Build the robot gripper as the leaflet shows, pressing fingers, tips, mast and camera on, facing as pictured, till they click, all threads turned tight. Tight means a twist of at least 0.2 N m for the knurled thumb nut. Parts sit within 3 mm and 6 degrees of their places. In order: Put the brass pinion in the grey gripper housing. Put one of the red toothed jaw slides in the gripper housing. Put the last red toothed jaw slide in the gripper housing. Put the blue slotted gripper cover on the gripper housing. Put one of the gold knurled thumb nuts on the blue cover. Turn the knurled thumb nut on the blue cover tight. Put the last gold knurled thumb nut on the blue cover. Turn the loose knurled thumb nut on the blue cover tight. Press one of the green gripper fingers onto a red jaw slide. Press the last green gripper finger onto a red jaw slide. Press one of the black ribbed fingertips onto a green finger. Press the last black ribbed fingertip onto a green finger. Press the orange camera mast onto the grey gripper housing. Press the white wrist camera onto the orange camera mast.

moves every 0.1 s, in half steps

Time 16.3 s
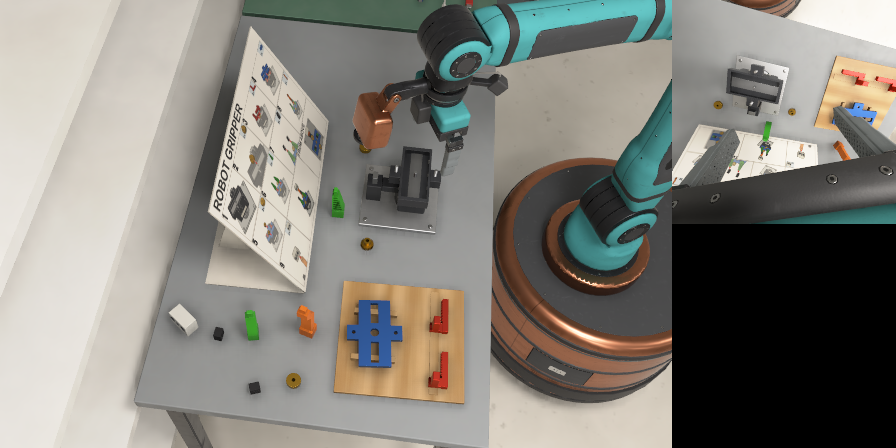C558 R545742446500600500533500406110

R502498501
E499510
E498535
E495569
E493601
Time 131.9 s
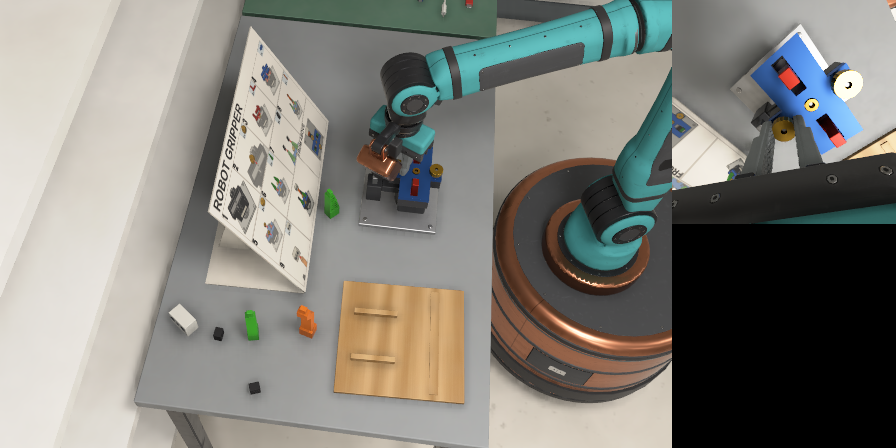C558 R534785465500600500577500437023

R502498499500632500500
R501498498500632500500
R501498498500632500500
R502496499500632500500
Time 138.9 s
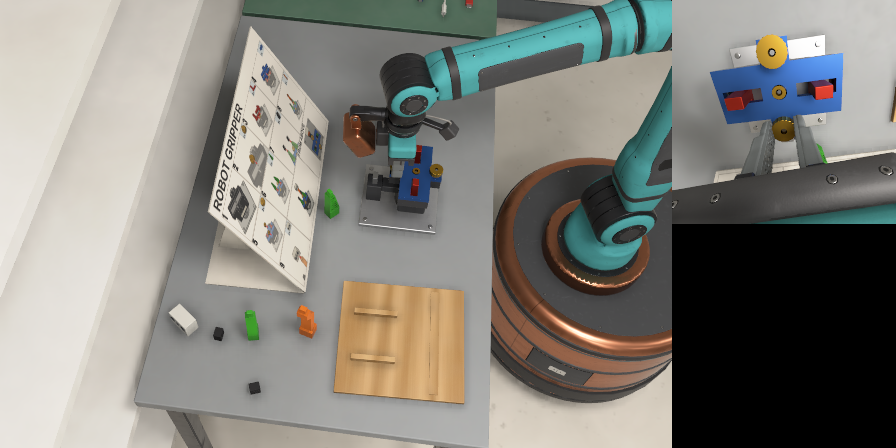C558 R534785465500600500488500401023

R502496500500626500500
R502496500500626500500
R502496499500624500500
R502496499500610500500
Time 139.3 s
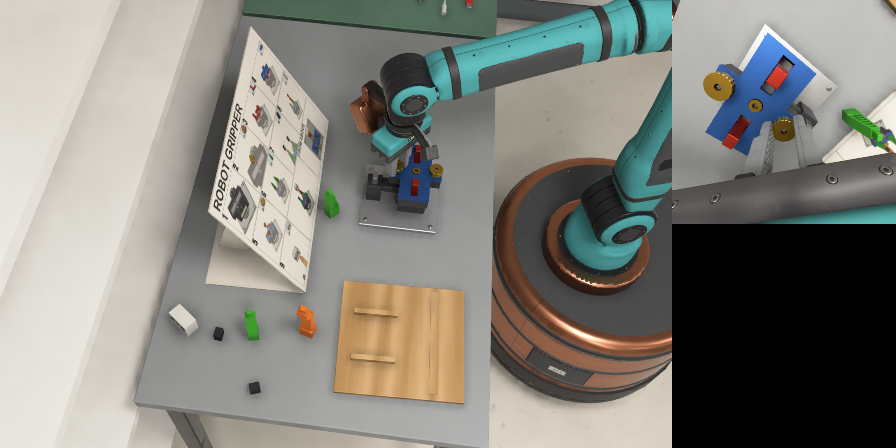C558 R534785465500600500422500438023

R501496499500594500500
R503496499500576500500
R503496499500564500500
R503496499500554500500
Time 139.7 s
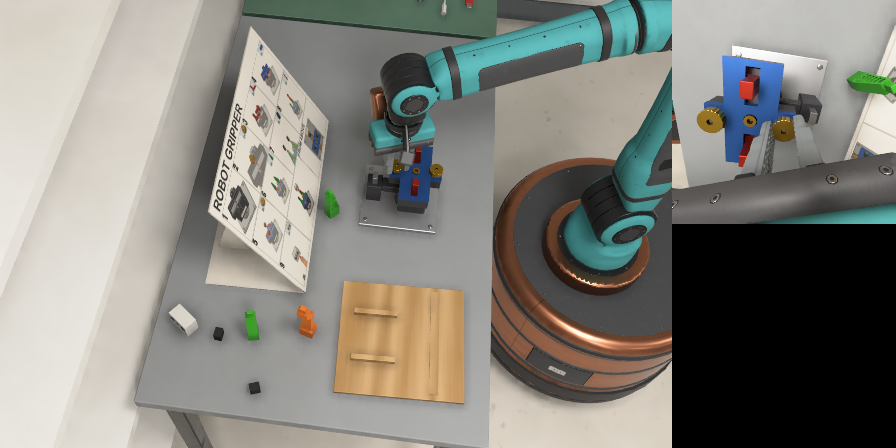C558 R534785465500600500402500479023

R502496500500544500500
R502496500500532500500
R502496500500520500500
R502496500500514500500
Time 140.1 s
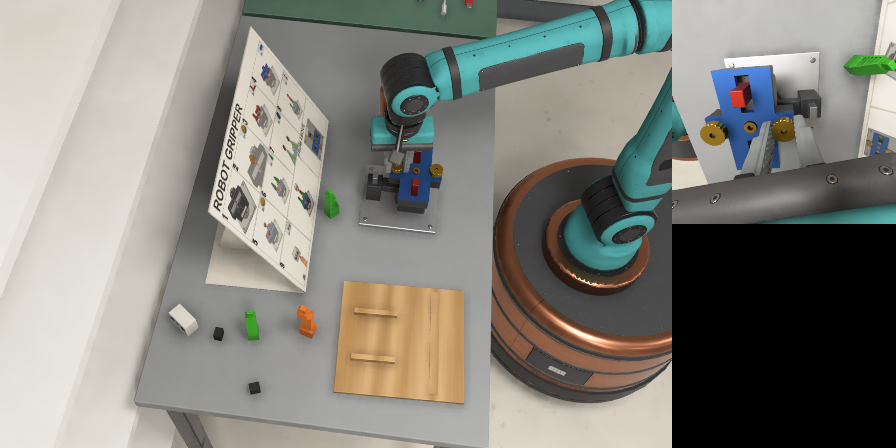C558 R534785465500600500400500497024

R502496500500512500500
R502496500500512500500
R502496500500510500500
R502496500500508500500
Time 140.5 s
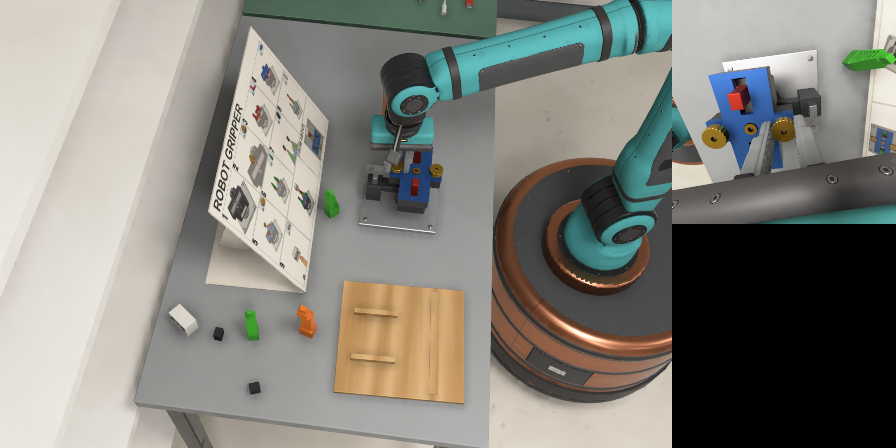C558 R534785465500600500400500502024

hold
hold
hold
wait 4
R502496500500502500514
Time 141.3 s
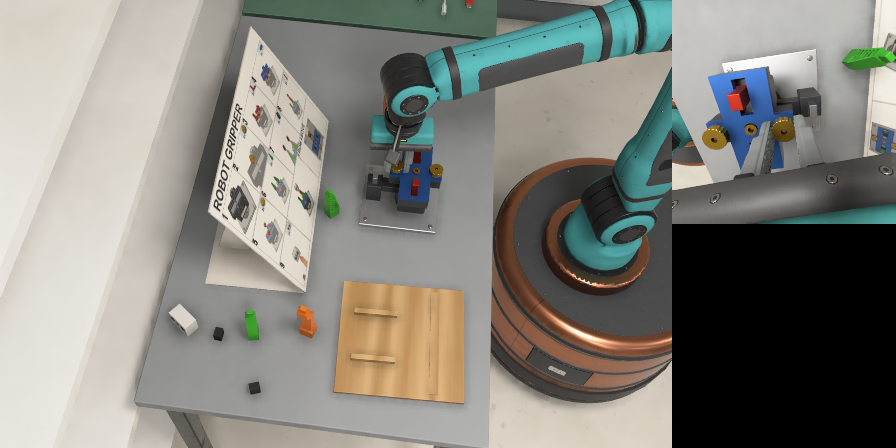C558 R534785465500600500400500503024

hold
hold
hold
R502494500
R502480500
